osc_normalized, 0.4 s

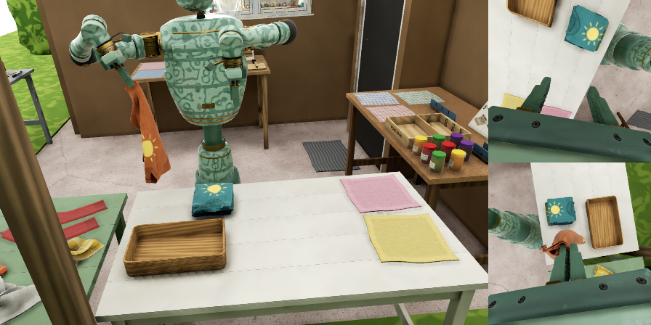R 470 -251 1363, 10 43 -90, 99 5 13, 4. L 516 116 1290, 0 0 -100, -100 -9 0, 60. Base. Camera 1803 89 1736, -88 3 -48, 6 100 -5

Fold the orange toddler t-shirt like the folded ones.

[-0.002, -0.004, 0.000, 0.000, 0.000, 0.000, 1.00, -0.003, -0.005, 0.000, 0.000, 0.000, 0.000, -0.09, 0.053, 0.134, 0.000]
